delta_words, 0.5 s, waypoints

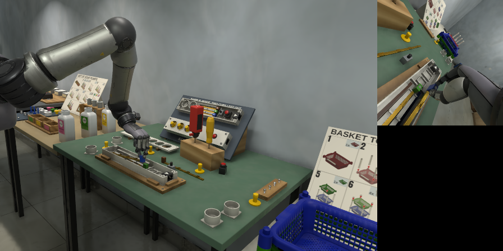R -143 352 897, 9 99 -11, 77 -14 -62, 6, tips 14 26 104, 13 50 106, 6 38 53, -8 36 47. Base. Camera 433, 1 26 97, 100 -5 0

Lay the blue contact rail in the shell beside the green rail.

R down 6 away 1 cw 2 close 6t502512496i502487496m500500500r500500500 B500500500
